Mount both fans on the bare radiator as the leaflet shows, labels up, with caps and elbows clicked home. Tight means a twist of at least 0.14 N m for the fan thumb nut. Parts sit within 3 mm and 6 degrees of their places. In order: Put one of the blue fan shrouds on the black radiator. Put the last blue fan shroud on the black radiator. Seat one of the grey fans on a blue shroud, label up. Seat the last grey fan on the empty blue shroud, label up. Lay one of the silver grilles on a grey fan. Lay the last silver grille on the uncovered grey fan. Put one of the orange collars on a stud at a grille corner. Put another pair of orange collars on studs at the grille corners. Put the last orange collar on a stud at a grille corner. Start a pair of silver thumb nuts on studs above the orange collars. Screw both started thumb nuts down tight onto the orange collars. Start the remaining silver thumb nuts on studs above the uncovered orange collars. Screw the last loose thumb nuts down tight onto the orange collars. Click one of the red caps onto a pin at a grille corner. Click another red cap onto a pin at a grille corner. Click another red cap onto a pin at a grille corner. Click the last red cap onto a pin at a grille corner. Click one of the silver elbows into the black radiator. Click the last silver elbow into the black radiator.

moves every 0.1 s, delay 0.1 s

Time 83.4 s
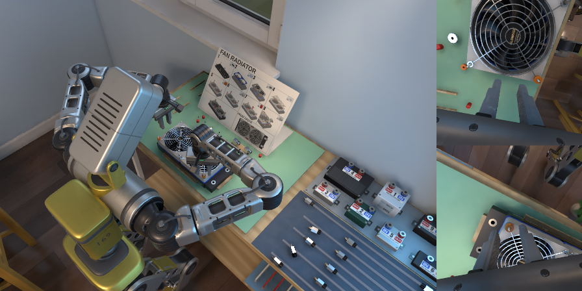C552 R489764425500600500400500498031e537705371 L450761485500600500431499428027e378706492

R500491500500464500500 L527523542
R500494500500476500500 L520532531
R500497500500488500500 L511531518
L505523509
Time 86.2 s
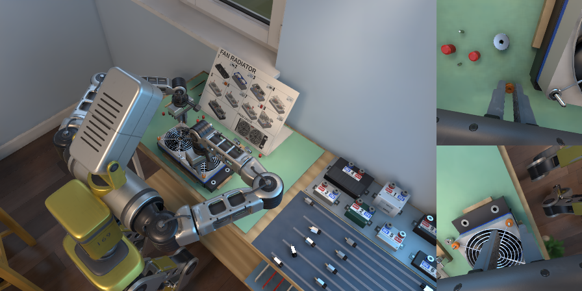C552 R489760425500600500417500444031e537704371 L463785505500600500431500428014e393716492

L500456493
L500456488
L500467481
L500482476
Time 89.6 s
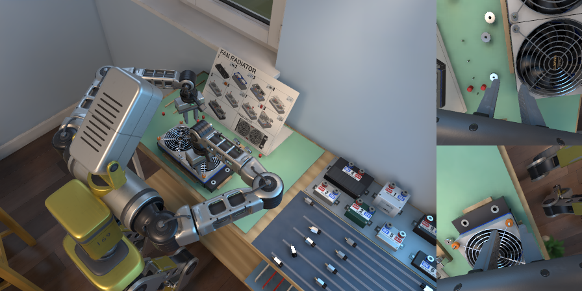C552 R489759425500600500417500444031e537704371 L474763490500600500410500457031e402707490

L543520486500543500500
L533525489500534499500
L520524493501520499500
L510518497
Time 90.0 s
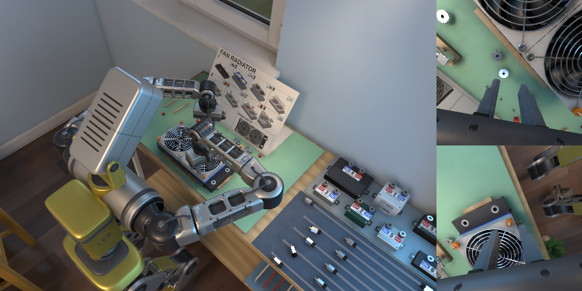C552 R489760425500600500417500444031e537704371 L493772484500600499402500521031e420712483

L503510500500501500500
L501504500
hold
L500500500
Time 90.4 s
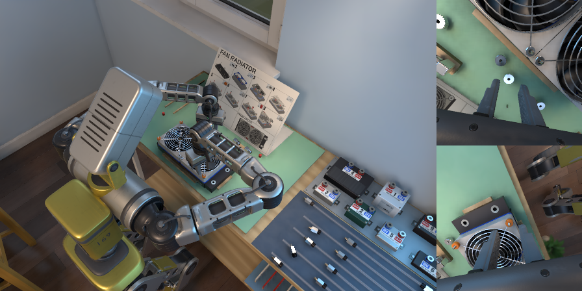C552 R489759425500600500417500444031e537704371 L494775483499600500403500524031e423714481

hold
L500505500
L500511500
L500517500
L500519500
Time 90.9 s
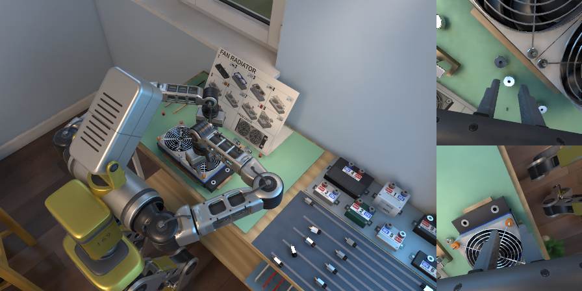C552 R489759425500600500417500444031e537704371 L494778483500600500403500524031e423716481

L500518500
L500514500
L500507500
hold
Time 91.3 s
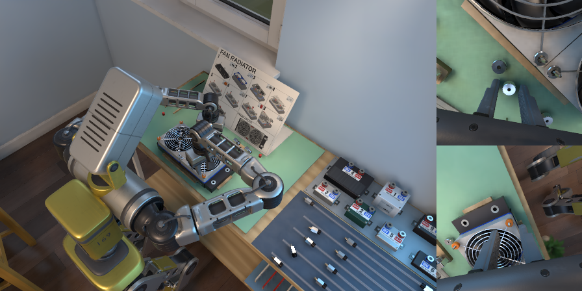C552 R489759425500600500417500444031e537704371 L495785483500600500403500524031e423719481

hold
L500500500500500500469
hold
hold
hold
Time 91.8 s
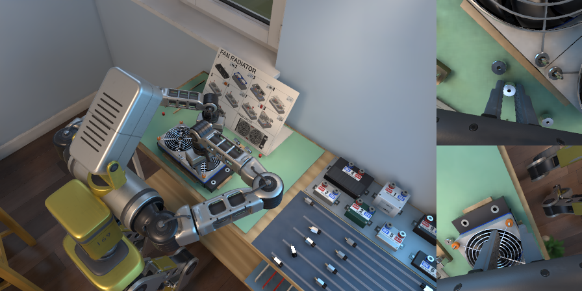C552 R489759425500600500417500444031e537704371 L495785483500600500403500524018e423719481

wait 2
L500493500
L499484500
L494470499500494500500
L489461498500486500500
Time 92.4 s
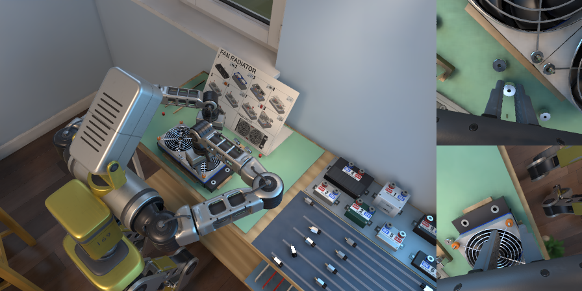C552 R489760425500600500417500444031e537704371 L494781483500600500403500523018e423718481

L485457496500473500500
L482460496500462500500
L481473496500456500500e482482508
L481486496499454500500
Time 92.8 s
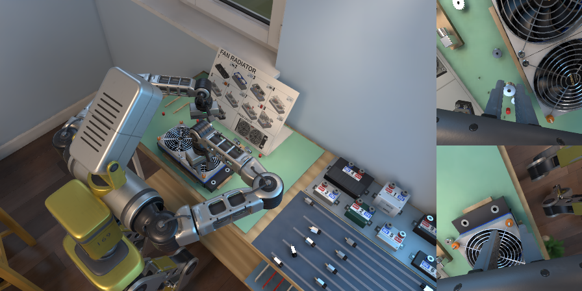C552 R489760425500600500417500444031e537704371 L487764481500600500402500480018e416709485

L480495496499451500500
R500500501500499500500 L479498496500449500500
R501501506500496500500 L479499495500448501500
R502501512500491500495 L479499495500447501500
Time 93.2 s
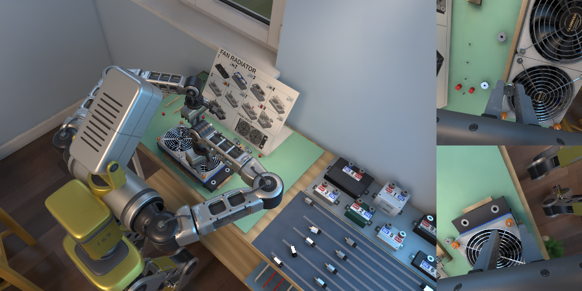C552 R489759425500600500418500443031e537704371 L480761480501600500432500426018e408706488

R504502520500478500500 L478499495500447500500
R505502527500464500500 L478499495500447500500e478495505
R506502533500454500500 L479499496499448500500e479494504
R507502536500449500500 L479499496499448500500
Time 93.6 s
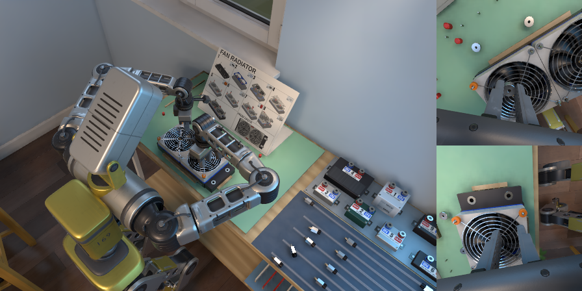C552 R491760434500600500446500416026e535705376 L470761477500600500512500401018e400705490

R507503536500447500500 L478499495500447500500
R507503536501447500500e486502523 L479499495500447500500
R507503537501447500500e485501522 L479499495500448501500
R507502537501447500500e483501523 L478499496500448501500
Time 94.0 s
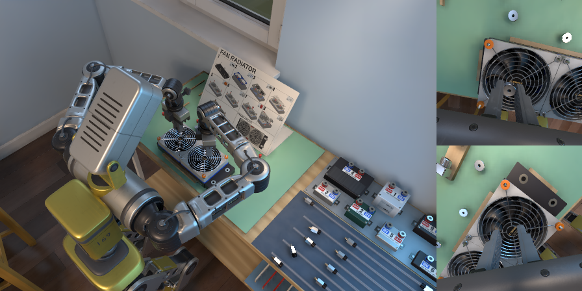C552 R493761450500600500519500402026e529707386 L461761475501600500578500437018e391703491

R507503537501447500500 L478499496500447500500
R507504536501447500500 L479499495500447500500
R506507534501450500500 L479499495499447500500e481496499
R506511531501456500500 L479499495499448500500e481494498
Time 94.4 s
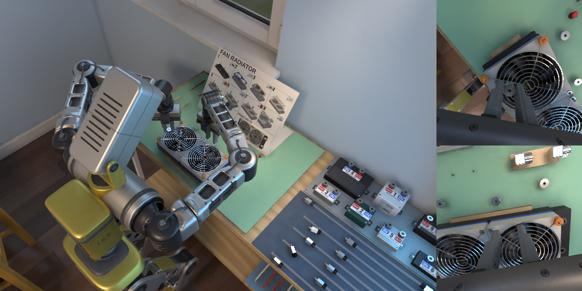C552 R496763465499600499582500442026e521709396 L451760473500600501600500508018e383703492

R504519523501470499500 L480500495500451500500
R503526514501484499500 L481501496500457501500
R502525507 L485502497500470501500
R501519503 L489503498500484500500
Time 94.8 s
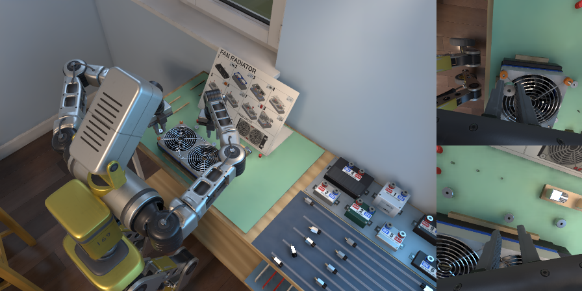C552 R498772474500600500597500476026e513713403 L443760471500600500573500568018e375701491

R500510502500500500500 L494504499
R500504501 L497503499
hold
hold
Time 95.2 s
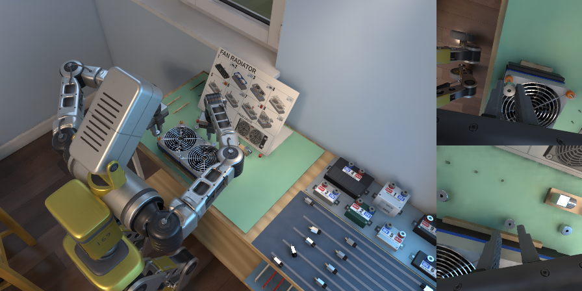C552 R498775475500600500597500477026e512716404 L441761471500600500567500574018e372702491

hold
R501505500 L501503501
R501510500 L501507501
R501517500 L500510500
R500520500 L500510500
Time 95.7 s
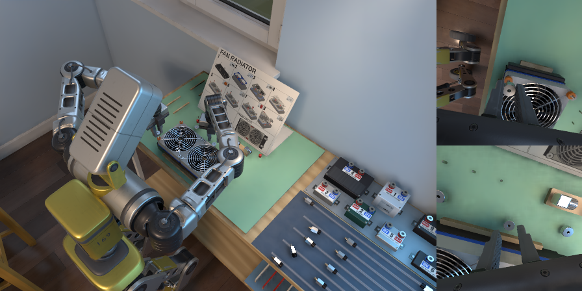C552 R498777474500600500597500476026e512717404 L441763471500600501567500574018e372703491

R500518499 L500508500
R500513500 L500506500
R500506500
R499502500 L500501500
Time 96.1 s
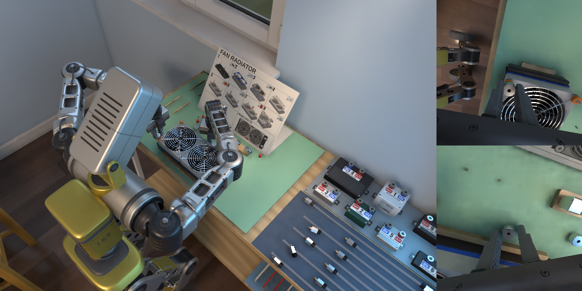C552 R498784474500600500597500476026e511721404 L441766471500600500567500574017e372704491

hold
hold
R500500500500500500474
hold
hold
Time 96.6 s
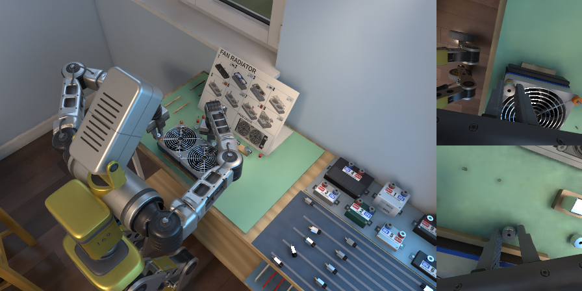C552 R498785474500600500597500476021e511722404 L441766471500600501567500574017e372704491

hold
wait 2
R500493500e501492501
R500484500
R500469498
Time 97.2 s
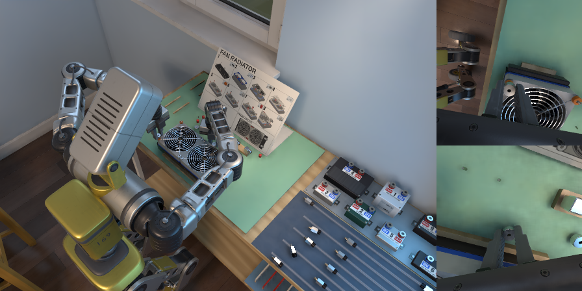C552 R498784474500600500597500476017e511720404 L441766471500600501567500574017e372704491

R499458495
R499455492500499500500
R497461489500497500500
R497475481500494500500
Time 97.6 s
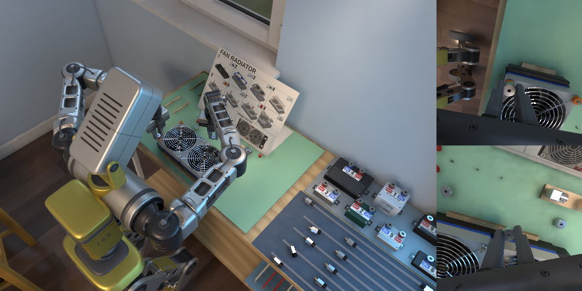C552 R498769472500600500597500477017e514712402 L441766471500600501567500574017e372704491

R495488472499491500500e520490480
R492495458499488501500
R489496447499484501500
R489497440500482500500
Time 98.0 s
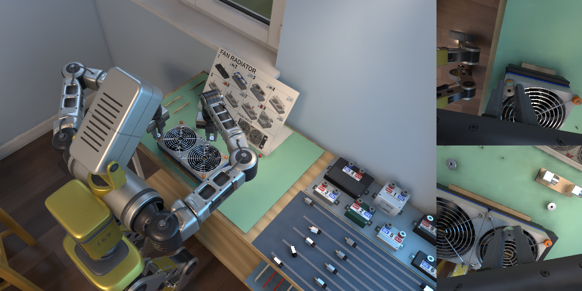C552 R495761461500600500599500489017e523708394 L441766471500600500567500574017e372704491

R488498439499482500500
R489499443499483500500
R490500450499485501500e515498469
R493502464499490501500
